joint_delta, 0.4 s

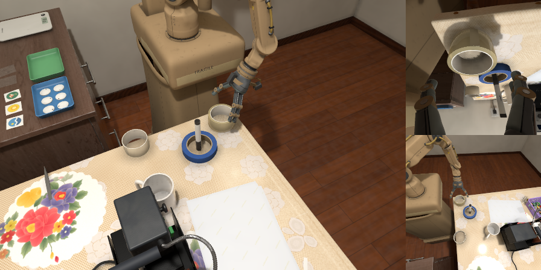R joints -30 57 108 -56 51 58, 311 23 82, -2 -55 -84, 100 -5 1, 106, tips 0 -68 119, 10 67 121, -10 67 121. Torso joints 475. Camera 883 -314 738, -58 26 -77, 44 90 -2

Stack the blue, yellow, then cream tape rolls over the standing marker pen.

R502512492503496500500t500504502i500496501m500498501
